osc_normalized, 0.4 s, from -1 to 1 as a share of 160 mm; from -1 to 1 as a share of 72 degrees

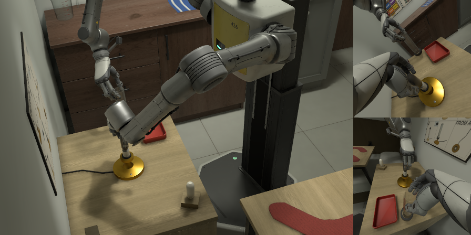R 522 -188 188, -32 34 -88, 73 68 0, 34, tips 14 25 134, 26 75 135, 7 75 135, -11 46 61. L 610 35 153, 1 -1 -100, 18 98 -1, 38, tips 14 -24 134, 25 -78 136, 7 -78 136, -11 -43 72. Base. Camera 984 1162 1228, -36 -68 -64, -86 50 -5

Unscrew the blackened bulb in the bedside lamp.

[0.002, 0.002, 0.000, 0.000, 0.000, 0.000, 0.62, 0.000, 0.000, 0.000, 0.000, 0.000, 0.000, 0.000, 0.000, 0.000, 0.000, 0.000, 0.000, 0.001, 0.010, -0.004, 0.001, -0.004, -0.662, 0.27, 0.000, 0.000, 0.000, 0.000, 0.000, 0.000, 0.000, 0.000, 0.000, 0.000, 0.000, 0.000, 0.000, 0.000, 0.000]
